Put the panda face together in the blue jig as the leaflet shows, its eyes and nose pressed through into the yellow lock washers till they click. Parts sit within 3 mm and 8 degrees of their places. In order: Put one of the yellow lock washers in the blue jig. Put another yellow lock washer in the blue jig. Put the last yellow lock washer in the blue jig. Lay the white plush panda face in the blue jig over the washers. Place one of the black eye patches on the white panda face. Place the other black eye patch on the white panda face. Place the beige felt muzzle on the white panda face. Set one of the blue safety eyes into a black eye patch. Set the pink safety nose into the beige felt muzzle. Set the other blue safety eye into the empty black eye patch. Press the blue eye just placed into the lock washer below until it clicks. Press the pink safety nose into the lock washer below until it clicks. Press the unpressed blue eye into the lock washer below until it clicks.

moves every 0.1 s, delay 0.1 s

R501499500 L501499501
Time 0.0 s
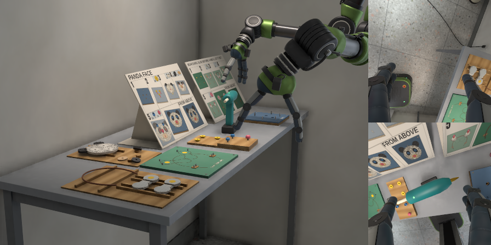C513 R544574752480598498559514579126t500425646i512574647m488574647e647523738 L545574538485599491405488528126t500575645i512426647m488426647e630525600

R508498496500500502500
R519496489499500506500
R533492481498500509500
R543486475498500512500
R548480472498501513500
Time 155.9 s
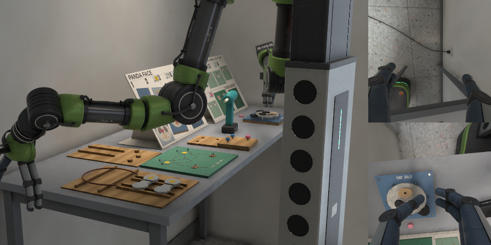C513 R587603777501600496454497411020t500481644i512519646m488518646e579565679 L394611528483599497418488557126t500575645i512426647m488426647e494562560

R475482439496506499500i500502501
R475483439496505498500
R475485438496505497500m500501500
R474487438496504497500
R472490439497504498500
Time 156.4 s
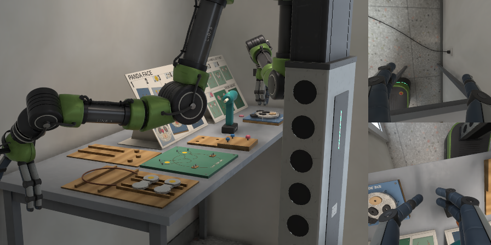C513 R576596750503600492447495415025t500478646i512520646m488520647e580566659 L394611528483599497418488557126t500575645i512426647m488426647e494562560

R469492440497503499500
R466494441498503501500
R463497443499502502500
R460501445500502504500
R458507448501501505500
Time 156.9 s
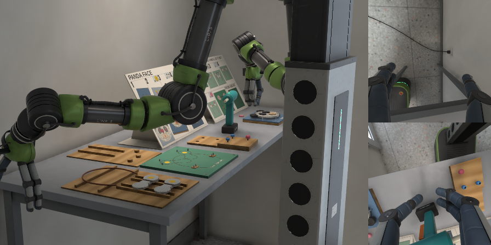C513 R562592723504599490443494418025t500478646i512520646m488520647e591563644 L394611527483599497418488557126t500575645i512426647m488426647e494562560

R459516454501501506500
R462526461501500506500
R470534471501500505500
R479538480500500504500
R489536489500500503500
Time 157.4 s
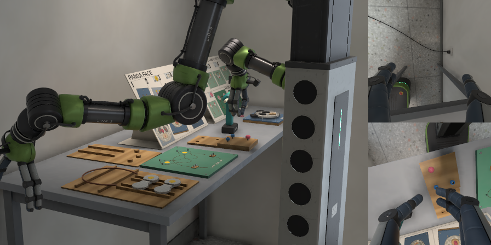C513 R545600704498600493443493418025t500478646i512520646m488520647e605560646 L394611527483599497418488557126t500575645i512426647m488426647e494562560

R495530495
R499519498
hold
hold
hold
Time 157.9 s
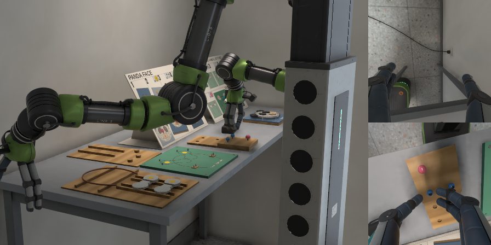C513 R542611701495600493443492418025t500478646i512520646m488520647e608560647 L394611527483599497418488557126t500575645i512426647m488426647e494562560

hold
hold
hold
R501500501
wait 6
R499506502
R498512503
R498516503
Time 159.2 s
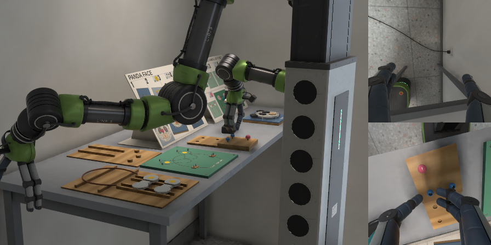C513 R541612702495600493443492418025t500478646i512520646m488520647e608560647 L394611527483599497418488557126t500575645i512426647m488426647e494562560

R499516502
R500513501
R501510500
R501506500
hold
